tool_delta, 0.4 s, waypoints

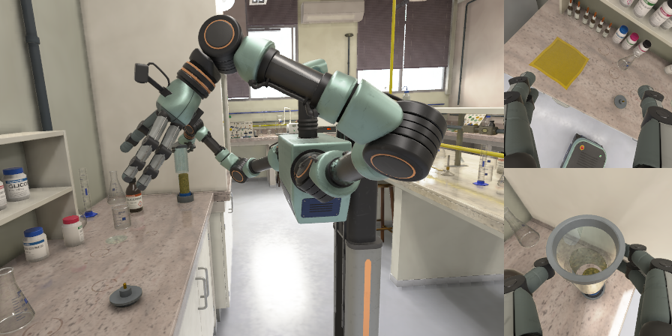R -390 204 1646, -47 57 68, 82 0 57, 66, tips 0 -44 145, 12 40 146, -12 40 146. L -196 72 488, -66 73 -15, -43 -21 88, 126, tips 0 75 145, 12 -74 147, -12 -74 147. Base. Camera 493, -1 19 98, 100 4 0

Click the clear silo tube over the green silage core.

R504504506498501502485t500541487i500465491m500466491 L500500500500500500500 B500500500
